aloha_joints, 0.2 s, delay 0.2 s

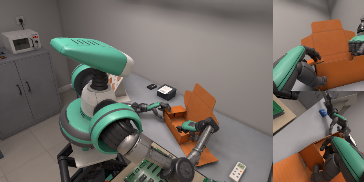R joints 54 33 -45 77 94 -85 -88, 513 -116 42, 12 15 -98, -39 92 9, 29, tips 16 17 107, 16 77 107, 7 43 74, -10 40 66, -21 39 60. L joints 1 34 -25 111 44 4 9, 503 77 68, 58 -65 -49, -65 -1 -76, 53, tips 15 -13 125, 24 -80 126, 7 -82 125, -10 -40 66, -21 -39 60. Torso joints 259. Base. Camera -129 -663 843, 39 75 -54, 90 -44 5
[0.020, 0.601, -0.443, 1.932, 0.767, 0.073, 0.164, 0.55, 0.015, -0.013, 0.125, 0.024, -0.080, 0.126, 0.007, -0.082, 0.125, -0.010, -0.040, 0.066, -0.021, -0.039, 0.060, 0.937, 0.581, -0.783, 1.348, 1.634, -1.483, -1.528, 0.30, 0.016, 0.017, 0.107, 0.016, 0.077, 0.107, 0.007, 0.043, 0.074, -0.010, 0.040, 0.066, -0.021, 0.039, 0.060, 0.259, 0.000, 0.000, 0.000]

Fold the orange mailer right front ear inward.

[0.037, 0.603, -0.468, 1.902, 0.779, 0.058, 0.178, 0.40, 0.015, -0.013, 0.125, 0.024, -0.080, 0.126, 0.005, -0.057, 0.118, -0.009, -0.040, 0.067, -0.021, -0.039, 0.060, 0.915, 0.552, -0.765, 1.356, 1.603, -1.358, -1.298, 0.29, 0.015, 0.017, 0.107, 0.016, 0.077, 0.107, 0.007, 0.043, 0.074, -0.010, 0.040, 0.066, -0.021, 0.039, 0.060, 0.258, 0.000, 0.000, 0.000]
